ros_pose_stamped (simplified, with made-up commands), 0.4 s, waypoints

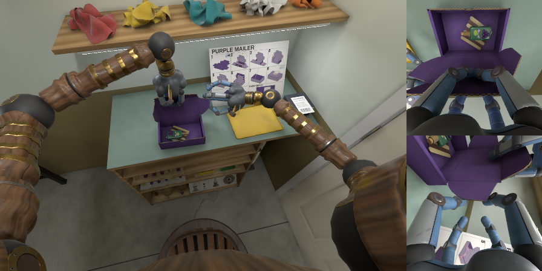R 732 -121 1000, 42 86 -28, 76 -17 63, 58, tips 0 -39 178, 39 0 178, 0 39 179, -39 0 179. L 686 49 1038, 10 0 -99, -71 70 -7, 2, tips 0 12 177, 11 2 178, -1 -10 178, -11 0 178. Base. Head -7 57. Camera 107 -11 1645, 53 -7 -84, -13 -99 0
right_pose: {position: {x: 0.7318, y: -0.1214, z: 1.0005}, orientation: {x: -0.488, y: -0.632, z: -0.589, w: 0.121}}
right_gripper: {position: 0.0578}
right_thumb: {thumb_x: 0.0000, thumb_y: -0.0389, thumb_z: 0.1784}
right_index: {index_x: 0.0390, index_y: 0.0002, index_z: 0.1785}
right_middle: {middle_x: 0.0000, middle_y: 0.0385, middle_z: 0.1789}
right_ring: {ring_x: -0.0386, ring_y: 0.0002, ring_z: 0.1787}
left_pose: {position: {x: 0.6863, y: 0.0492, z: 1.0376}, orientation: {x: -0.389, y: 0.920, z: -0.021, w: 0.047}}
left_gripper: {position: 0.0023}
left_thumb: {thumb_x: 0.0000, thumb_y: 0.0117, thumb_z: 0.1766}
left_index: {index_x: 0.0106, index_y: 0.0017, index_z: 0.1777}
left_middle: {middle_x: -0.0011, middle_y: -0.0102, middle_z: 0.1778}
left_ring: {ring_x: -0.0111, ring_y: -0.0002, ring_z: 0.1776}
base: {forward: 0.0000, left: 0.0000, turn_left: 0.000}
head: {pan: -0.128, tilt: 0.998}

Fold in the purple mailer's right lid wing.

right_pose: {position: {x: 0.7336, y: -0.1196, z: 1.0019}, orientation: {x: -0.480, y: -0.636, z: -0.593, w: 0.118}}
right_gripper: {position: 0.0582}
right_thumb: {thumb_x: 0.0000, thumb_y: -0.0389, thumb_z: 0.1791}
right_index: {index_x: 0.0382, index_y: 0.0003, index_z: 0.1784}
right_middle: {middle_x: 0.0000, middle_y: 0.0384, middle_z: 0.1789}
right_ring: {ring_x: -0.0379, ring_y: -0.0003, ring_z: 0.1783}
left_pose: {position: {x: 0.6849, y: 0.0507, z: 1.0269}, orientation: {x: -0.393, y: 0.918, z: -0.020, w: 0.047}}
left_gripper: {position: 0.0006}
left_thumb: {thumb_x: 0.0000, thumb_y: -0.0053, thumb_z: 0.1656}
left_index: {index_x: -0.0175, index_y: -0.0025, index_z: 0.1578}
left_middle: {middle_x: 0.0009, middle_y: 0.0196, middle_z: 0.1569}
left_ring: {ring_x: 0.0178, ring_y: -0.0004, ring_z: 0.1567}
base: {forward: 0.0000, left: 0.0002, turn_left: 0.000}
